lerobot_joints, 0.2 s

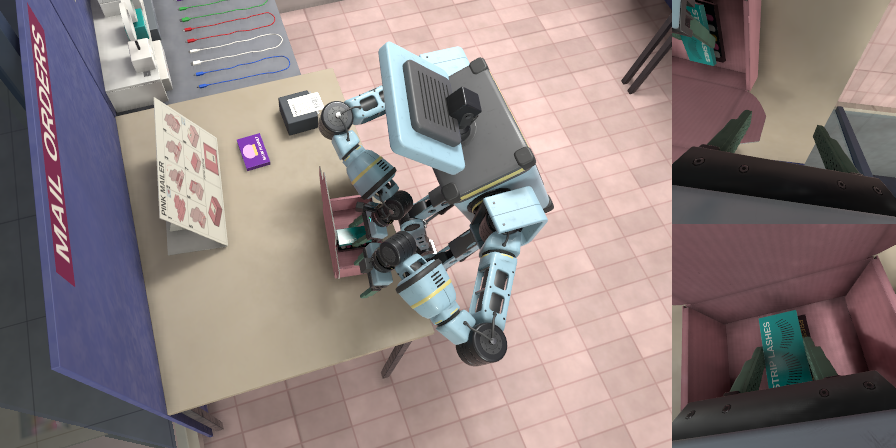R joints 119 -4 -109 114 54 -94 129, 405 56 54, 57 -7 -82, -12 -99 0, 53. L joints 118 63 -73 132 -99 92 -120, 455 253 210, 37 -5 -93, 13 99 0, 86. Torso joints 377. Base. Camera 712 719 1682, -14 -40 -91, -96 29 3
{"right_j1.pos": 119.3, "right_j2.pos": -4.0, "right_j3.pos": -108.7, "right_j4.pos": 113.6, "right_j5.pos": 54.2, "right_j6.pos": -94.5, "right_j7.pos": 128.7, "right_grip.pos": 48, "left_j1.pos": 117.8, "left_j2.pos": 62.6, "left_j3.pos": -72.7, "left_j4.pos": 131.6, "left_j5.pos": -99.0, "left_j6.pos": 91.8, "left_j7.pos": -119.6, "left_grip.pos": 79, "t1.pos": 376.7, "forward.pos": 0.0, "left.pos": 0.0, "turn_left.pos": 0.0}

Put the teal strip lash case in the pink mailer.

{"right_j1.pos": 117.8, "right_j2.pos": -4.0, "right_j3.pos": -110.3, "right_j4.pos": 112.8, "right_j5.pos": 52.4, "right_j6.pos": -93.8, "right_j7.pos": 129.0, "right_grip.pos": 61, "left_j1.pos": 117.8, "left_j2.pos": 62.5, "left_j3.pos": -72.7, "left_j4.pos": 131.6, "left_j5.pos": -99.0, "left_j6.pos": 91.7, "left_j7.pos": -119.6, "left_grip.pos": 79, "t1.pos": 377.0, "forward.pos": 0.1, "left.pos": 0.2, "turn_left.pos": 0.0}
